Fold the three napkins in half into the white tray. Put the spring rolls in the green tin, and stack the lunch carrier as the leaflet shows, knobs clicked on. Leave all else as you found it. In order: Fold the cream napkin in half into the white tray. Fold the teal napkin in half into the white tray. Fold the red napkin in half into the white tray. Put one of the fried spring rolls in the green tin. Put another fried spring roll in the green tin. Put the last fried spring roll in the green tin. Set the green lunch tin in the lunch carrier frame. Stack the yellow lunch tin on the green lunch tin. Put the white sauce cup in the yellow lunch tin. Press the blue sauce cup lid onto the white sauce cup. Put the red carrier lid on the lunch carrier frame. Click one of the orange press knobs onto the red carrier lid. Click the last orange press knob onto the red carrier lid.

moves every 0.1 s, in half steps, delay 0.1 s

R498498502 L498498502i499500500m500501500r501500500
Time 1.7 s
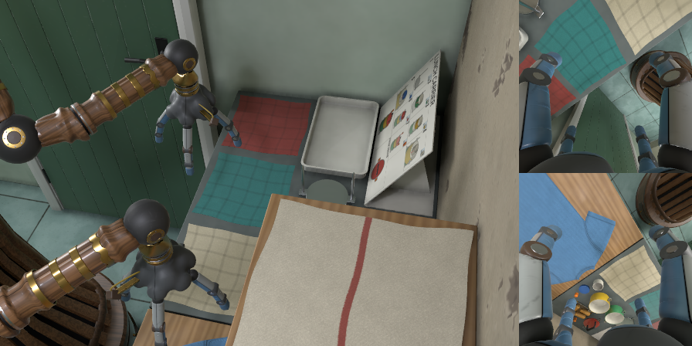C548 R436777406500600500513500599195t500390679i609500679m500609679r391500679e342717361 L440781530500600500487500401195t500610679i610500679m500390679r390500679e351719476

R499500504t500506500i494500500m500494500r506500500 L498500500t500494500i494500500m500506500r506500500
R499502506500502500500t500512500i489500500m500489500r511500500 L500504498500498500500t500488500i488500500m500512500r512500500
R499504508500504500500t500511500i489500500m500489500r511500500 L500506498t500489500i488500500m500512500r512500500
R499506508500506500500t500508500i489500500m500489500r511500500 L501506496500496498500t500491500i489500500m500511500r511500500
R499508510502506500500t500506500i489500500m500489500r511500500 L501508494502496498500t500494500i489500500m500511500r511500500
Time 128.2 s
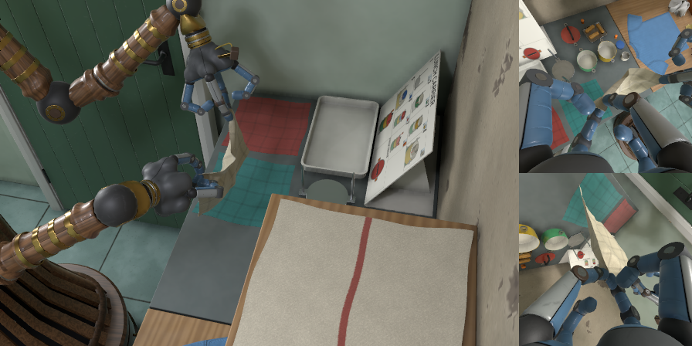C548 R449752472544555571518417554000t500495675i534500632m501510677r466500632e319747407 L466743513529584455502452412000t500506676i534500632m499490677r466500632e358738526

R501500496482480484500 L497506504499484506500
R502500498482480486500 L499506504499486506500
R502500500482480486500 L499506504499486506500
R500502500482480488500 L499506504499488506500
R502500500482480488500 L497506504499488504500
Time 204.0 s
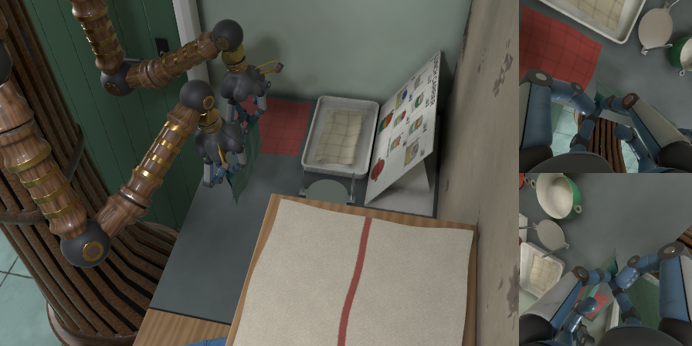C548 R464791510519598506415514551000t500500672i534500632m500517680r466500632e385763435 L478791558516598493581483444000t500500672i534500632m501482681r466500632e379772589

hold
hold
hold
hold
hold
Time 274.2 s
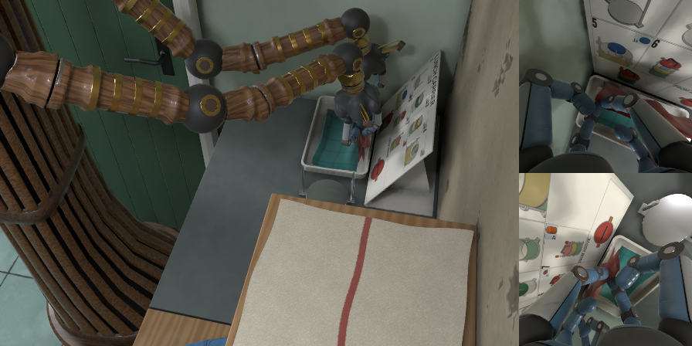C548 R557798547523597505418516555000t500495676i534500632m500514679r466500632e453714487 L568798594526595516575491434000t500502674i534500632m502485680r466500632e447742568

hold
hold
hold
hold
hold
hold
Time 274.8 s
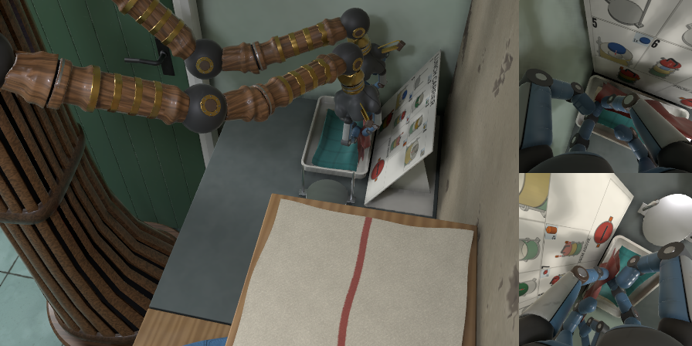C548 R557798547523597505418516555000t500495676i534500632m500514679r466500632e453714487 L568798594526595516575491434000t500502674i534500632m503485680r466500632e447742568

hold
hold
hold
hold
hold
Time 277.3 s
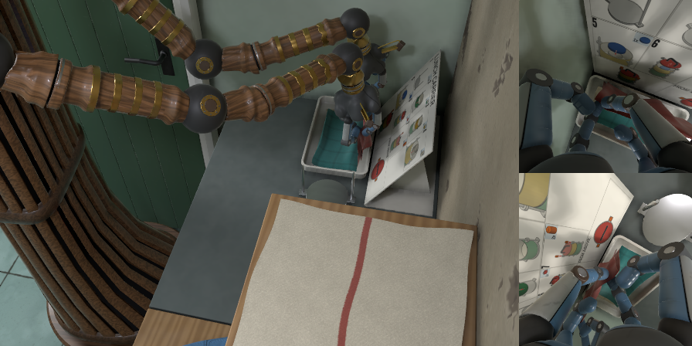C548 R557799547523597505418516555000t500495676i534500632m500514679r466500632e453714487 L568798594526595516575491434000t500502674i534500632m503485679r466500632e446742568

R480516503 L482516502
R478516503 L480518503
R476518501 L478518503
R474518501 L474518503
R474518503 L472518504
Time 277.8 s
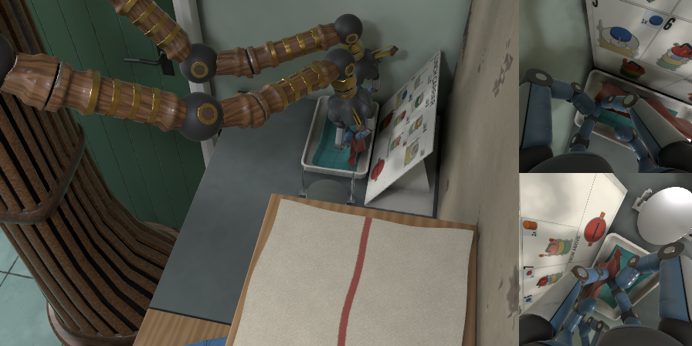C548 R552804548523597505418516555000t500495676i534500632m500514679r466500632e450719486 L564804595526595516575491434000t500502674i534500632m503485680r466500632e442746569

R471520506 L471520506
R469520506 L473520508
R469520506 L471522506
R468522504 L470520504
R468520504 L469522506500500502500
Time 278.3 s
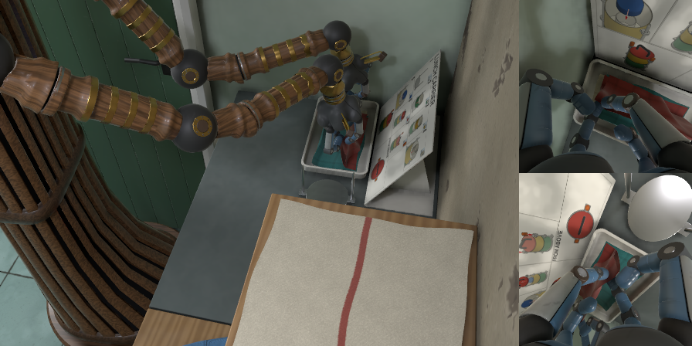C548 R545810550523597505418516555000t500495676i534500632m500514679r466500632e446725483 L556810597526595516575491434000t500502674i534500632m503485679r466500632e435752570

R468520504500500502500 L469520506
R471520506 L469520506502500502500
R471520506500500502500e494506501 L471520506
R470520504 L471520506500500502500
R472518504500500502500 L473518506
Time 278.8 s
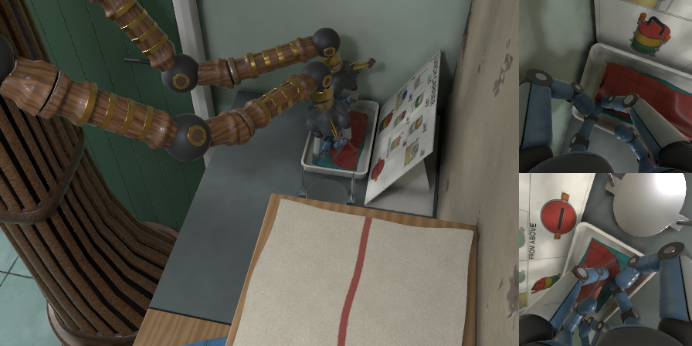C548 R537816552522598505418515555000t500495676i534500632m500514679r466500632e443731482 L548816599525595517575492434000t500502674i534500632m503485679r466500632e427757572

R472518504 L473518506500500502500
R473516506502500502500 L474514505
R474514503 L476512503500500502500
R478510501500500502500 L478512503
R480510503 L482510502500500502500
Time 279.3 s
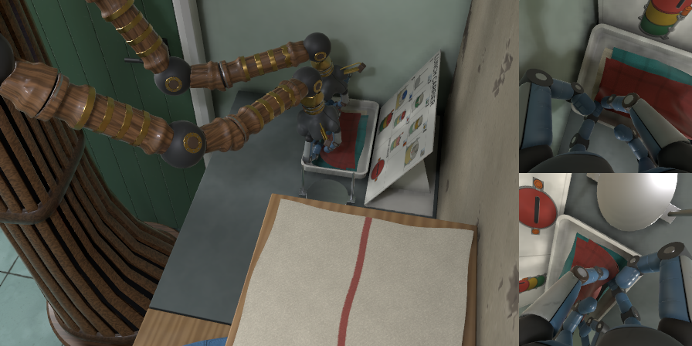C548 R530821554520598506418514555000t500495676i534500632m500514679r466500632e439735480 L542821601523596517575494434000t500502674i534500632m503485679r466500632e422760573

R482510502 L484510502
L488504502
R496498499
hold
L500498498
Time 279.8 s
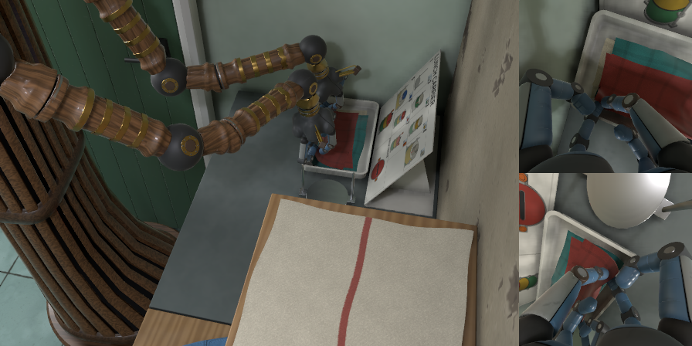C548 R527824555520598506418513555000t500495676i534500632m500514679r466500632e438736480 L539823602522596517575494434000t500502674i534500632m503485679r466500632e419761574

hold
hold
Rt500490502m500507501
Rt500487503
Rt500487503m500507500
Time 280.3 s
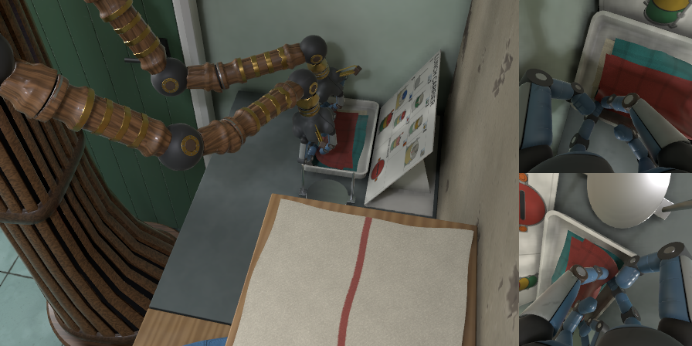C548 R527823555519598506418513555004t500491676i534500632m500515678r466500632e438736480 L539824602522596517575494434000t500502674i534500632m503485679r466500632e419761574

Rt500487502m500507500
Rt500488501m500507500
Rt500493500m500507500
Rt500500498
Rm500502500
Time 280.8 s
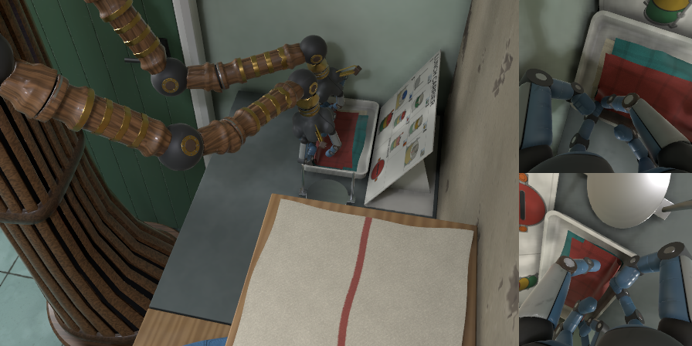C548 R527823555519598506418513555033t500473679i534500632m500526678r466500632e438736480 L539824602522596517575494434000t500502674i534500632m503485679r466500632e419761574

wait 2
Lt500502501m498505497
Lt500512503m497493501
Lt500512503
Lt500512503m498493500
Lt500512502m500493500
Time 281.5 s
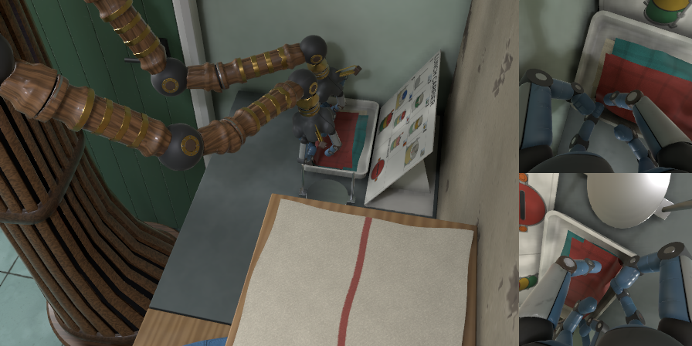C548 R527823555519598506418513555032t500476677i534500632m500527679r466500632e438736480 L539824602522596517575494434011t500511676i534500632m500481680r466500632e419761574

Lt500512502m500493500
Lt500507500m500495500
Lt500502498
hold
hold
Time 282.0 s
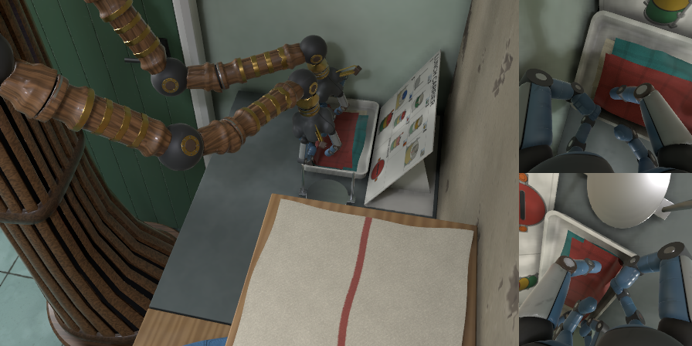C548 R527823555519598506418513555032t500476677i534500632m500527679r466500632e438736480 L539824601522596517575494434032t500525677i534500632m500473679r466500632e419761574

hold
R496488499 L496486499t500500501
R494474499 L494474499
R492462499 L492464499
R490456499 L490456499
R488454500 L488452500
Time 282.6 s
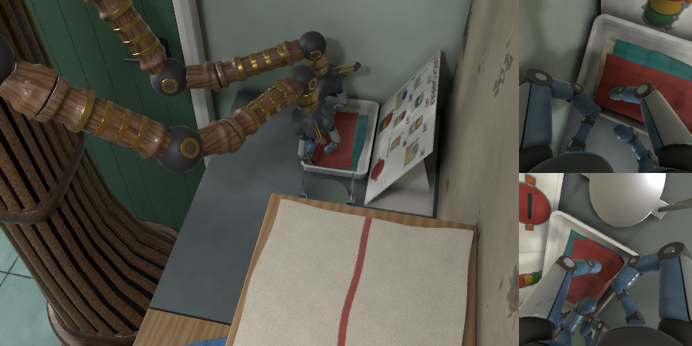C548 R526819555520598506418513555032t500476677i534500632m500527679r466500632e438737479 L538819602522596517575494434032t500524677i534500632m500473679r466500632e419761574

R488456500500500498500 L488454500500500498500
R488464500 L488464500
R490474499 L490474499
R494484497 L494484499
R496494499500500500500
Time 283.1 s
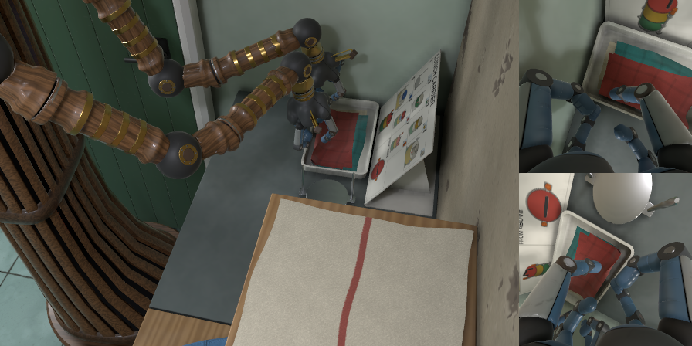C548 R524809555521598506418514555032t500476677i534500632m500527679r466500632e437737475 L535809602524596517575493434032t500524677i534500632m500473679r466500632e417762574

R498498498
hold
R498496498t500500499 L496498499500498498500t500500499
R495484495 L492494497
R495468491t500501499 L487490496497500496500t500499499
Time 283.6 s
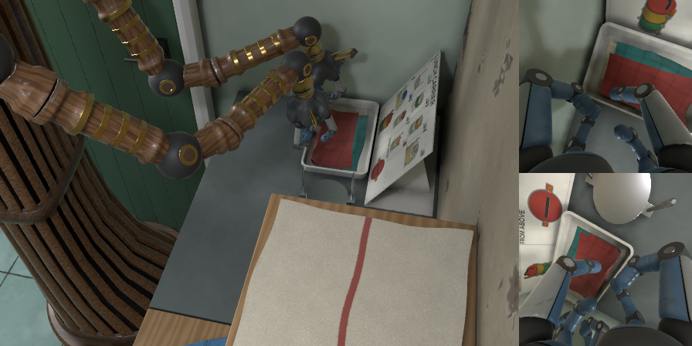C548 R524808555521598506418514555032t500476677i534500632m500527679r466500632e437737475 L535808602524596517575493435031t500524677i534500632m500473679r466500632e417762574

R496458486500498500500t500502499 L485484494495498495500t500498499
R498450482 L481484492495498495500t500498499
R499446476500498502500t500501499 L477484493495498493500t500499499
R498446470498496502500 L473486492493496491500
R499456464498496502500 L468488488489496491500t500500499
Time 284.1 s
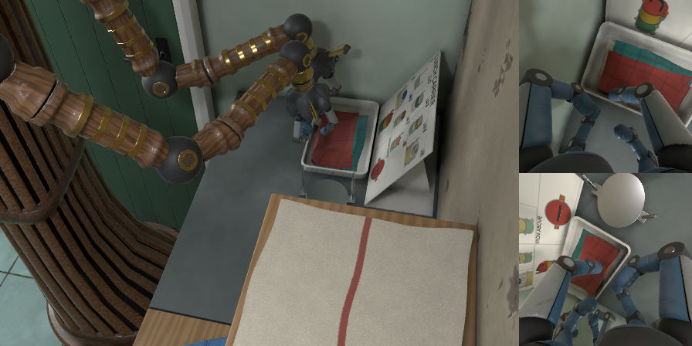C548 R523796551521598506417514554030t500478676i534500632m500527679r466500632e438737470 L531805600528595514576487436030t500522675i534500632m500473679r466500632e411765575

R500468456498496502500t500499500 L462494485489496489500t500501500
R505478443499494504500 L455498482486496488500t500501500
R509482428497492506500e509488459 L450500476482496486500t500500499
R515484413495490507500t500501499 L446502473480496485500t500499499
R518488405495490507500 L444504471480496485500t500498499
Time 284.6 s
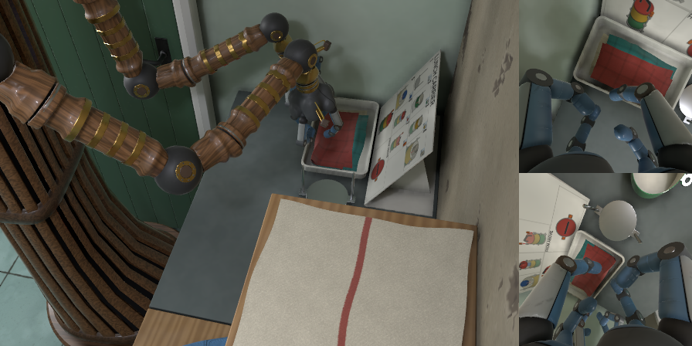C548 R525788538518598505414513549031t500477675i534500632m500527679r466500632e439736461 L521803596538592504576471442030t500523675i534500632m500473679r466500632e395770582

R519492401495488507500t500502499 L446504475480496485500t500498499
R519494399495488507500 L450506476482498486500
R519498399495490507500t500501499 L457508479482500488500
R517502399497490506500t500499500 L466508484485500490500
R517506399497488506500t500499500 L470508488487500492500t500501500
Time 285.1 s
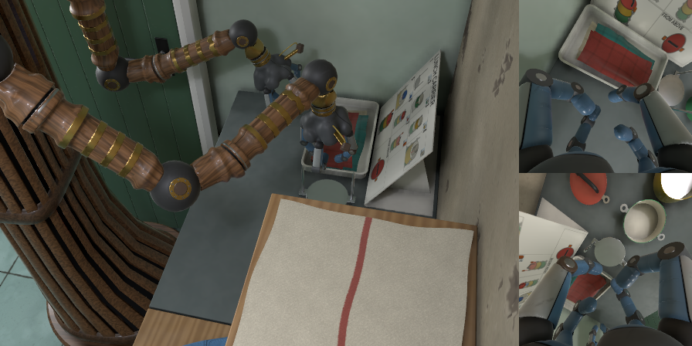C548 R530787511511599502408509539029t500479674i534500632m500527679r466500632e439733448 L508805589550586490573452451028t500521673i534500632m500473679r466500632e372772597

R517508401497488506500t500500499 L472510488489500491500
R517512401497490504500 L474512489489500493500t500500499
R517514403497490504500t500501499 L475510491489502493500t500499499
R516518407497490504500t500501499 L477510491491502493500
R516518411496490503500t500500501 L479512493491500495500t500500501
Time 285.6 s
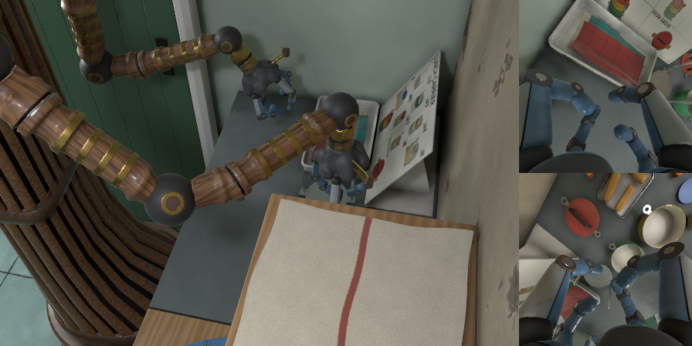C548 R535790483505600501404505528029t500479673i534500632m500527679r466500632e438730437 L501808585556581481569442457028t500521672i534500632m500473679r466500632e359770604

R515520417498490502500t500501500 L481510494491500495500t500499500e476492519
R514520423498492502500t500501499 L481508496493500495500t500500499
R511522434498492502500t500500499 L483508496495500495500t500501500
R508524440500492502500 L486508498496500497500t500500499
R509528446500494500500t500501499 L486508498496500497500t500499499
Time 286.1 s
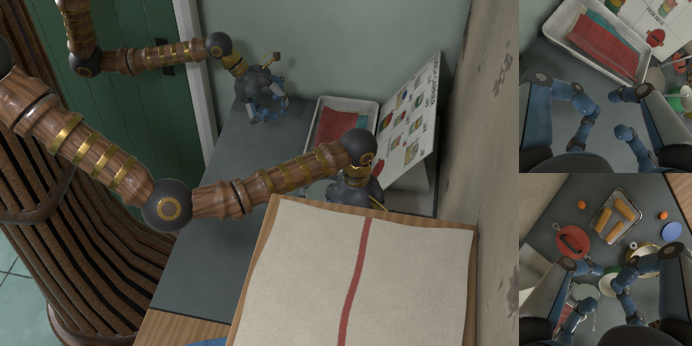C548 R540796461501600500402501519027t500480672i534500632m500527679r466500632e438726431 L497810584560577476566436461028t500520672i534500632m500473679r466500632e351768609

R508534453500494500500 L488504498496500497500
R505536463500494500500t500501500 L490504497t500500501
R504534469498496500500t500499502 L492504499498500498500t500501502
R503528475498496500500t500499501 L494502501498500498500t500500501
R502520482t500499500 L494500501498500498500t500500499
